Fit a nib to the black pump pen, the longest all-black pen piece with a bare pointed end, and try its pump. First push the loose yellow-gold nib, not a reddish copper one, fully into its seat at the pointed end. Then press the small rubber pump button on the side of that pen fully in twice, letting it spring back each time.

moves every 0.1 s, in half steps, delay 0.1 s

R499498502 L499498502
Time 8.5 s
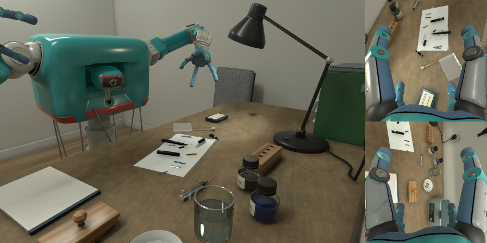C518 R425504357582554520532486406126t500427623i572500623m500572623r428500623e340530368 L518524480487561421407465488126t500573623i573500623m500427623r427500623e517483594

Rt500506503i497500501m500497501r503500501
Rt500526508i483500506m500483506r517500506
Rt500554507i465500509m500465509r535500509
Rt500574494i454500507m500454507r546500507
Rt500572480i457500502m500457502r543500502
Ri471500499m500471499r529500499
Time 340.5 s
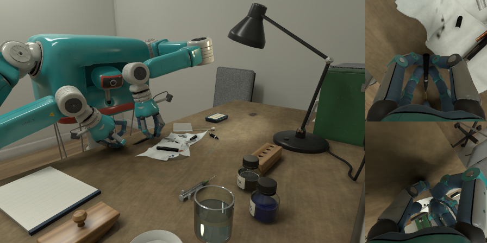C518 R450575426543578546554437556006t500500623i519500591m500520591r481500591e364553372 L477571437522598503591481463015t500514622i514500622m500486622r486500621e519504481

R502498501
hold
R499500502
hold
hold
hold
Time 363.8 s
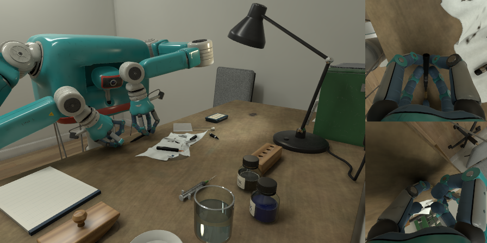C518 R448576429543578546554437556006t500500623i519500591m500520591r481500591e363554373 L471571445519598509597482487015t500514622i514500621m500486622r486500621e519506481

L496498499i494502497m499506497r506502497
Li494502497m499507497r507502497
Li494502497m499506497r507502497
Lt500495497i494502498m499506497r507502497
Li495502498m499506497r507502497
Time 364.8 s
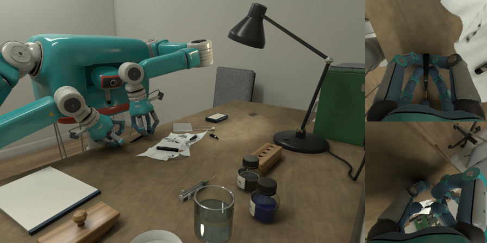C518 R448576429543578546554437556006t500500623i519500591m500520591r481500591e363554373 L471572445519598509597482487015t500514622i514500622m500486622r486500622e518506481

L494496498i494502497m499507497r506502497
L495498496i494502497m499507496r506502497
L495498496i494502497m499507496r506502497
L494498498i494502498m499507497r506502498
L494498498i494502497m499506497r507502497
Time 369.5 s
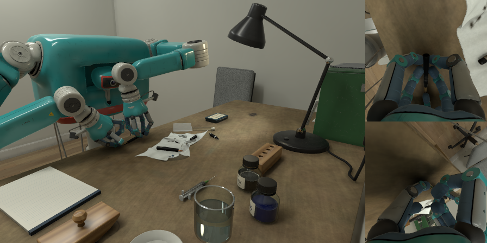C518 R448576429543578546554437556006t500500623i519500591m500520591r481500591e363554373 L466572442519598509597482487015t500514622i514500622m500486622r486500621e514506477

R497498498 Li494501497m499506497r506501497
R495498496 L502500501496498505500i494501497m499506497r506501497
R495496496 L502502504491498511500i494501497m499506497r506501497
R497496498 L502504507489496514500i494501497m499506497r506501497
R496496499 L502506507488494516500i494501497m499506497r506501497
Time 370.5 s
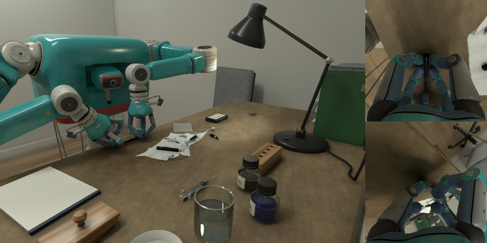C518 R447575428543578546554437556006t500500623i519500591m500520591r481500591e361553372 L466574443501600494600499497015t500514622i514500622m500486622r486500622e524512487

R500488500 L496492505496492505500i494501497m499506497r506501497
R500490500 L498494503i494501497m499506497r506501497
L498494503500498500500i494501497m499506497r506501497
Li494501497m499506497r506501497
Li494501497m499506497r506501497
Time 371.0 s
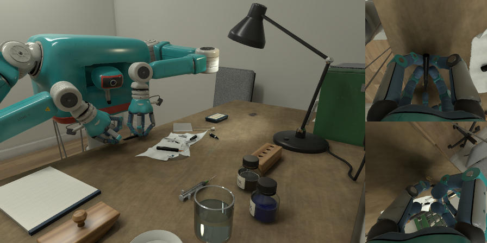C518 R447572428543578546554437556006t500500623i519500591m500520591r481500591e362552372 L465573445497600491600503503014t500514622i514500622m500486622r486500622e526513489

L500498500i494501497m499506497r506501497
L500498500501500498500i494501497m499506497r506501497
R499498494 L500492503506504492500i494501497m499506497r506501497
R498498486 L499488504514508486500i494501497m499506497r506501497
R499496482 L496490505516512482500i494501497m499506497r506501497
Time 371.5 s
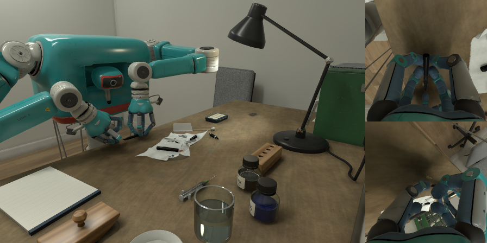C518 R447572427543578546554437556006t500500623i519500591m500520591r481500591e362552371 L465573445500600493600501502014t500514622i514500622m500486622r486500622e525512488

R501496483 L495494506515514484500i494501497m499506497r506501497
R500498490 L498494503514512483500i494501497m499506497r506501497
L497496500512510484500i494501497m499506497r506501497
R498498499 L498498499510506487500i494501497m499506497r506501497
L501500498507504491500i494501497m499506497r506501497
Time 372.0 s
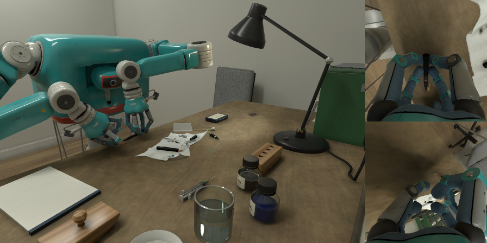C518 R447572424543578546554437556006t500500623i519500591m500520591r481500591e360550371 L465571446515599506599486490014t500514622i514500622m500486622r486500622e517507480

Li494501497m499506497r506501497
Li494501497m499506497r506501497
L501498498i494501497m499506497r506501497
L502498497i494501498m499506497r506501498
L501498496
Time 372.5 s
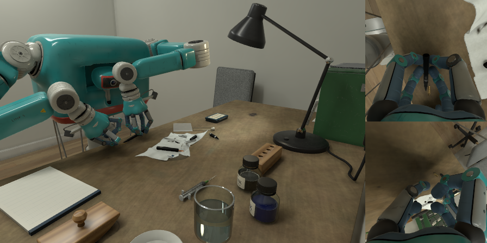C518 R447572424543578546554437556006t500500623i519500591m500520591r481500591e360550371 L465571446519598509598482488014t500514622i514500622m500486622r486500621e515506478

L501498496
L502498494
L504498495
L502498497
L501498496
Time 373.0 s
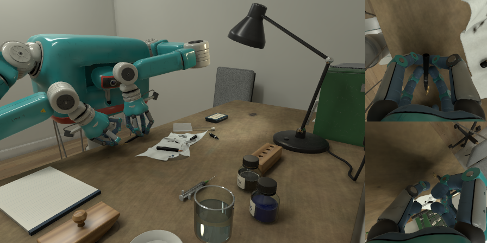C518 R447572424543578546554437556006t500500623i519500591m500520591r481500591e360550371 L466572444519598509598482488014t500514622i514500622m500486622r486500622e515506478

hold
hold
hold
hold
R503496500500490500500 L496496505501496498500
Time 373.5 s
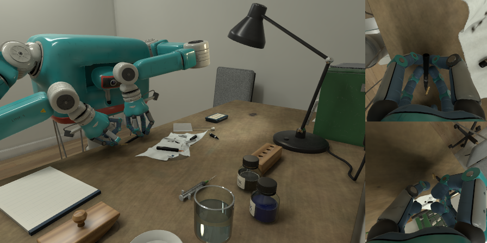C518 R447572424543578546554437556006t500500623i519500591m500520591r481500591e360550371 L467572443519598509598482488014t500514622i514500622m500486622r486500622e515507478

R505496497501478498500 L494494508501492498500
R507496495501468498500 L493492509501486498500
R508496496502466501500 L490490510501480498500
R510496497503464500500 L485492509502476497500
R508498499501464498500 L484494508502474497500
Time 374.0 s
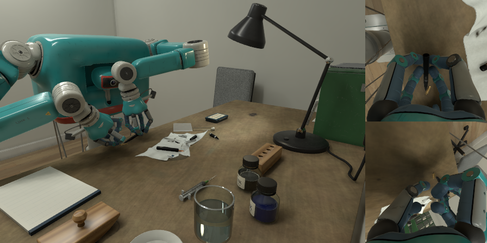C518 R448572423533577554541437566006t500500623i519500591m500520591r481500591e365548369 L465571445519597512598481498014t500514622i514500622m500486622r486500622e514506477

R507498501501464498500 L483494509502472497500
R508500503502464501500 L484496510503472500500
R509502505502466501500 L487496507503476500500
R508502506501466498500 L489498504501482498500
R507502508501464498500 L492498504501488498500
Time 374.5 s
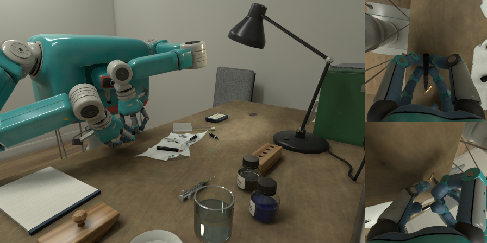C518 R450573423512576564516435574006t500500623i519500591m500520591r481500591e376547368 L461570447517597519595479522014t500514622i514500622m500486622r486500622e512507475

R508502509500464500500 L495498503501492498500t500495497i493501496m499506497r506501497
R508504512500464500500 L498498503500496500500
R506506512503466500500 L499498502500498500500
R506504512503466500500
R506504512500468500500
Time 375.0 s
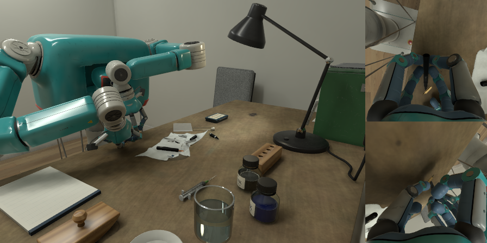C518 R452574426490575566490434574006t500500623i519500591m500520591r481500591e389547370 L460570448516596521593478529015t500514622i513500621m500486622r486500622e511507475

R503504512500472500500
R501504511501476498500
R501502506501486498500
R500498503 Lt500495498i494501498m499506498
hold
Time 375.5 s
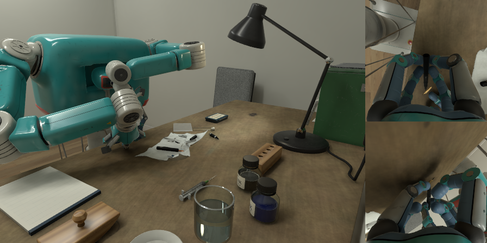C518 R453576428475574562473433569006t500500623i519500591m500520591r481500591e397547373 L460570448516596521593478529015t500514622i513500621m500486622r486500622e511507475

hold
R499498502 L499496502
hold
R497500500 L500494500
hold
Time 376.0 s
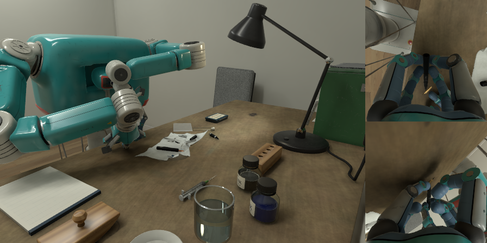C518 R453576428475574562473433569006t500500623i519500591m500520591r481500591e397547373 L460570448516596521593478529015t500514622i514500622m500486622r486500622e511507475

R497498500 L498496499
L498498499
hold
R499498502
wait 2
L500500500
hold
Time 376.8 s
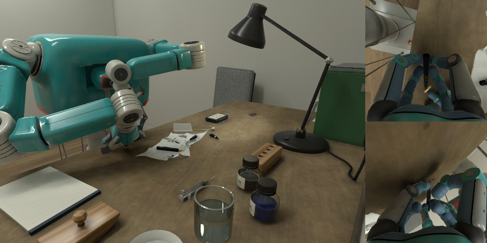C518 R452576428475574562473433569006t500500623i519500591m500520591r481500591e397547373 L460570447516596521593478529015t500514622i514500622m500486622r486500622e511507475

hold
L499500502
Li493500496m499507496
L499500502
hold
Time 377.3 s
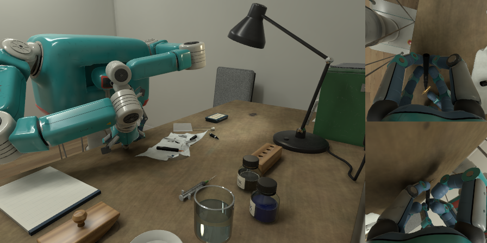C518 R452576428475574562473433569006t500500623i519500591m500520591r481500591e397547373 L460570447516596521593478529015t500514622i514500622m500486622r486500622e511508475

hold
hold
hold
hold
hold
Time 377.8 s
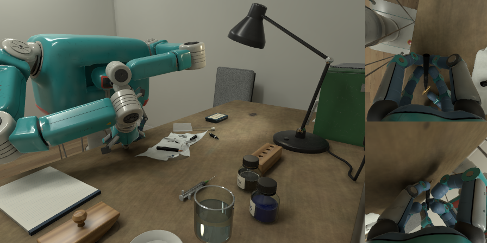C518 R452576428475574562473433569006t500500623i519500591m500520591r481500591e397547373 L460571447516596521593478529014t500514622i513500621m500486622r486500622e511508475

hold
hold
hold
Li494500497m499506497
hold
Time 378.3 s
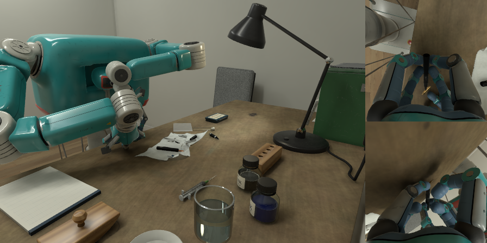C518 R452576428475574562473433569006t500500623i519500591m500520591r481500591e397547373 L460570447516596521593478529014t500514622i513500621m500486622r486500622e511508475

R498498503
R496498505
R495498506
hold
R498496503
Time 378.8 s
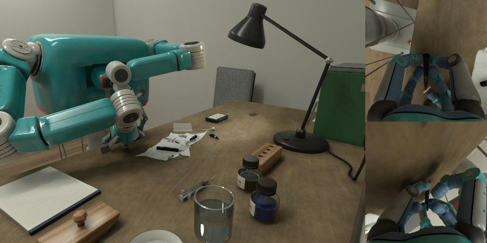C518 R452576429475574562473433569006t500500623i519500591m500520591r481500591e397548373 L460570447516596521593478529015t500514622i514500622m500486622r486500622e511508475

R498496503
R498496503
R498496503
R498496503
R498496503
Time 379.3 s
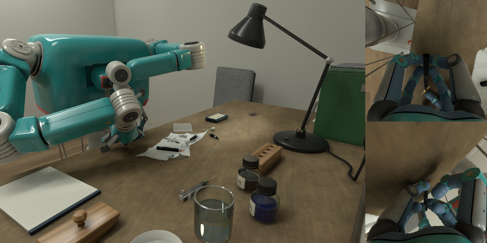C518 R451576429475574562473433569006t500500623i519500591m500520591r481500591e397548373 L460570447516596521593478529015t500514622i514500622m500486622r486500622e511508475

hold
hold
hold
L499498502
L499500502
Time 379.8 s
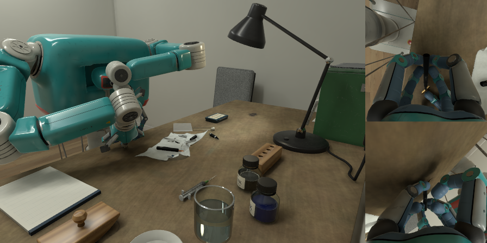C518 R451576430475574562473433569006t500500623i519500591m500520591r481500591e397548373 L460570447516596521593478529015t500514622i514500622m500486622r486500622e511508475

L498500503
hold
L499498504
hold
hold
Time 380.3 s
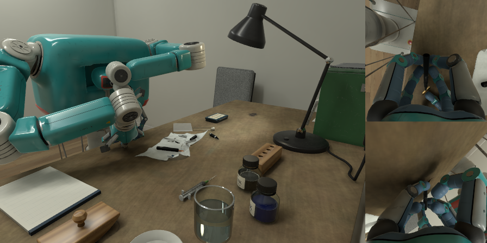C518 R451576430475574562473433569006t500500623i519500591m500520591r481500591e397548373 L460571448516596521593478529015t500514622i514500622m500486622r486500622e511508475

hold
hold
L499498502
hold
hold
R499498504
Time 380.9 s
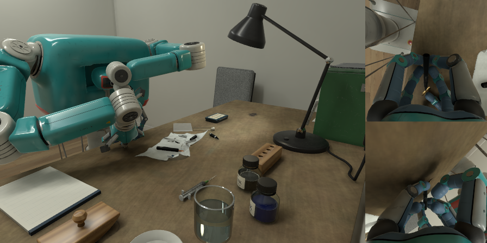C518 R451576430475574562473433569006t500500623i519500591m500520591r481500591e397548373 L460571448516596521593478529015t500514622i514500622m500486622r486500622e511508475

Li495500498m499506497r507500497
R498496503
R498496503
hold
hold
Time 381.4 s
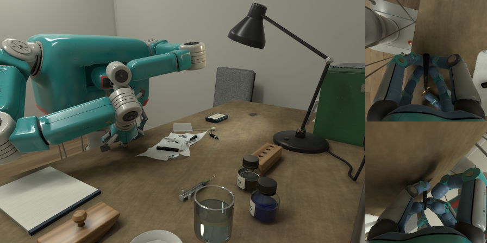C518 R451575430475574562473433569006t500500623i519500591m500520591r481500591e397548373 L460571448516596521593478529015t500514622i514500622m500486622r486500622e511508475

hold
R498498503
L499498502
R498496503
R498496503 L500500503
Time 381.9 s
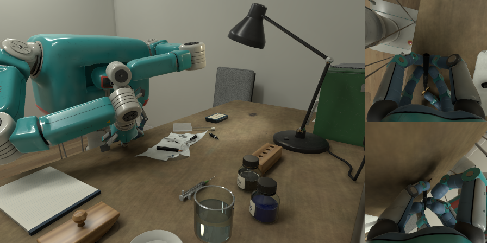C518 R451575430475574562473433569006t500500623i519500591m500520591r481500591e397548373 L460571448516596521593478528015t500514622i514500622m500486622r486500622e511508475

R498496503
R499498504 L499498504
R498498506
hold
L499498502
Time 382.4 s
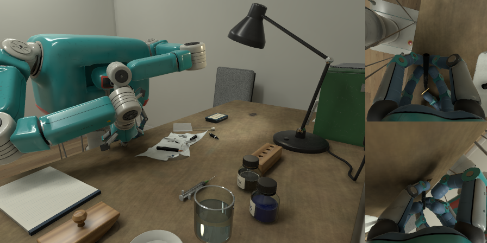C518 R451575431475574562473433569006t500500623i519500591m500520591r481500591e397548373 L460571449516596521593478529015t500514622i514500622m500486622r486500622e512508475

hold
hold
L500498503
hold
L499498504
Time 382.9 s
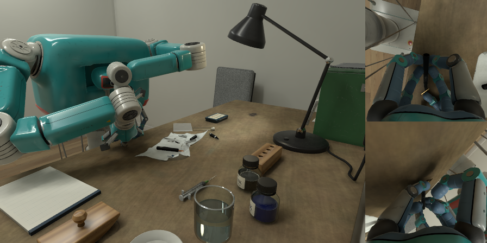C518 R451575431475574562473433569006t500500623i519500591m500520591r481500591e397548373 L460571449516596521593478529015t500514622i514500622m500486622r486500622e512508475

L501496506
L501496506
L501498506
L499498504
L499498504e502492501
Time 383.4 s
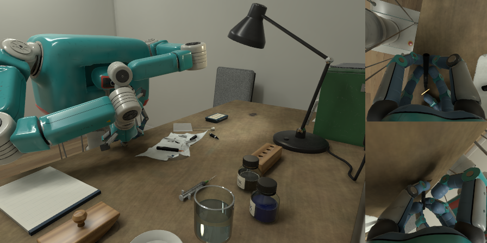C518 R451575431475574562473433569006t500500623i519500591m500520591r481500591e397548373 L461571450516596521593478528015t500514622i514500622m500486622r486500622e512508476

L499496507e500476500
R499496502 L501496508e498462499
R498494499 L499496507e498460499
R500492497 L501494506e494466498
hold
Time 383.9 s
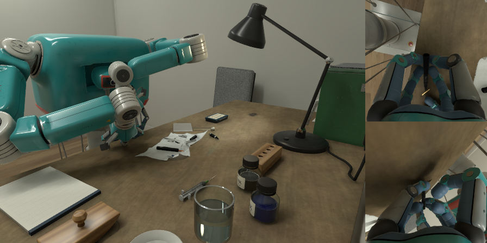C518 R451575431475574562473433569006t500500623i519500591m500520591r481500591e397548373 L461571451516596521593478529015t500514622i514500622m500486622r486500622e512501476

hold
hold
L499498502
R498496499500502500500
R497498495500508500500
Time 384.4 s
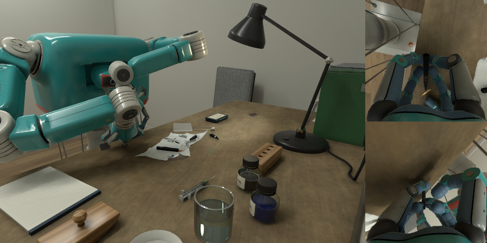C518 R451575431476574562473433569006t500500623i519500591m500520591r481500591e397547373 L461571452516596521593478529015t500514622i514500622m500486622r486500622e512499476

R493498489497516500500 L496498499500502500500
R490498484497526500500 L494498498
R488498483498532499500 L493498499500502500500
R488498486498536499500 L493498499500504500500
R490498490497538500500 L494498498
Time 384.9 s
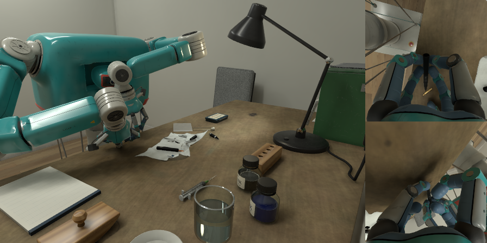C518 R449575427489575565488434574006t500500623i519500591m500520591r481500591e388547371 L460571451516596521594478527015t500514622i514500622m500486622r486500622e511499475

R489498494499538502500 L498498496
R491498498499536502500 L499498494
R492498501497536500500 L499498494500502500500
R492498504498538499500 L501498496
R493498505498538499500 L501496496
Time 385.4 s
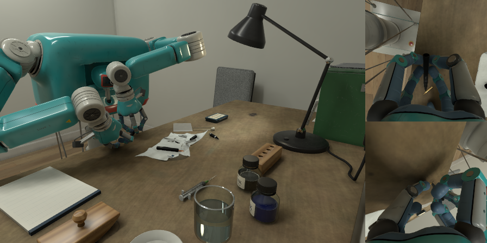C518 R447575426512576563516436575006t500500623i519500591m500520591r481500591e375548369 L460571450517596521594478525015t500514622i514500622m500486622r486500622e510499474

R493496505497538500500 L501496496498502499500
R493496505497538500500 L501498496
R494498508500536500500 L501498496
R495498506500532500500 Li494499497m501506497r506499497
R495498506497526500500 L501498498
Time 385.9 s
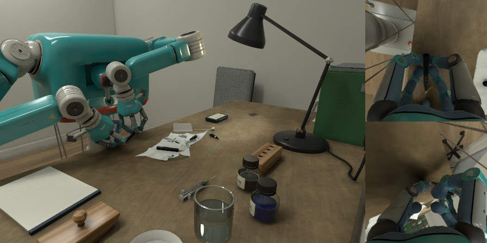C518 R446575427533577554541437565006t500500623i519500591m500520591r481500591e364550371 L460571448517596520594478525015t500514622i514500622m500486622r486500622e510499474

R498498506497516500500 L501498498
R500498503500506500500 L501498498
hold
hold
hold
L500494500500502500500
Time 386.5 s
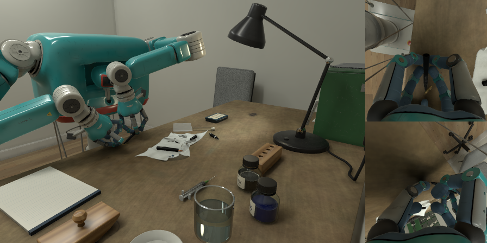C518 R446575428538578550548437562006t500500623i519500591m500520591r481500591e362551372 L461571448517596520594478525015t500514622i514500622m500486622r486500622e510499474

L502492501500504500500
L507492501500506500500
L514492498500508500500
L521492493500512500500
L525496491500514500500
